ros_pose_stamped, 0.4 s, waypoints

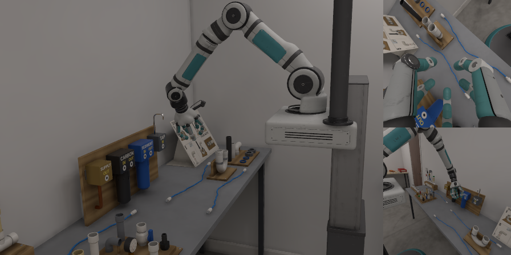R 582 -153 298, -8 -53 -85, 15 83 -53, 59, tips 0 -45 147, 33 -11 147, 20 28 147, -20 28 147, -33 -11 147. Base. Camera -102 1436 711, 39 -90 -22, -92 -39 -4
pose: {position: {x: 0.5824, y: -0.1533, z: 0.2979}, orientation: {x: -0.082, y: -0.957, z: 0.278, w: 0.018}}
gripper: {position: 0.0592}
thumb: {thumb_x: 0.0000, thumb_y: -0.0448, thumb_z: 0.1471}
index: {index_x: 0.0330, index_y: -0.0108, index_z: 0.1472}
middle: {middle_x: 0.0199, middle_y: 0.0276, middle_z: 0.1472}
ring: {ring_x: -0.0199, ring_y: 0.0276, ring_z: 0.1473}
little: {little_x: -0.0330, little_y: -0.0108, little_z: 0.1472}
base: {forward: 0.0000, left: 0.0000, turn_left: 0.000}

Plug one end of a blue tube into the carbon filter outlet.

pose: {position: {x: 0.6098, y: -0.1229, z: 0.2284}, orientation: {x: -0.323, y: -0.932, z: 0.167, w: 0.007}}
gripper: {position: 0.0376}
thumb: {thumb_x: 0.0000, thumb_y: -0.0269, thumb_z: 0.1464}
index: {index_x: 0.0247, index_y: -0.0078, index_z: 0.1470}
middle: {middle_x: 0.0152, middle_y: 0.0213, middle_z: 0.1472}
ring: {ring_x: -0.0152, ring_y: 0.0213, ring_z: 0.1472}
little: {little_x: -0.0247, little_y: -0.0078, little_z: 0.1470}
